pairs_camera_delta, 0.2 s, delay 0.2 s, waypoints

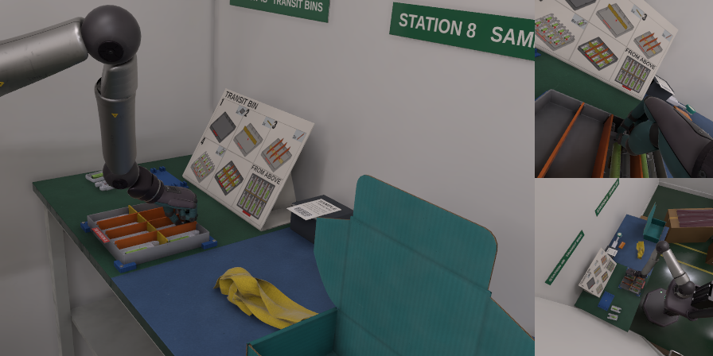R -203 114 1386, 10 83 55, 89 -32 32, 0, tips 14 38 124, 17 50 125, 7 45 64, -10 42 57, -22 41 52. Base. Camera 651, 5 -93 -37

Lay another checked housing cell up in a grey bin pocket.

position x=-1 y=-5 z=-3 rotation rx=+11.2 ry=+6.3 rz=-14.4 thumb thumb_x=+0 thumb_y=-3 thumb_z=+0 index index_x=-1 index_y=+4 index_z=+1 middle middle_x=+0 middle_y=+0 middle_z=+0 ring ring_x=+0 ring_y=+0 ring_z=+0 little little_x=+1 little_y=-1 little_z=+1 | base forward=+0 left=+0 turn_left=+0.0
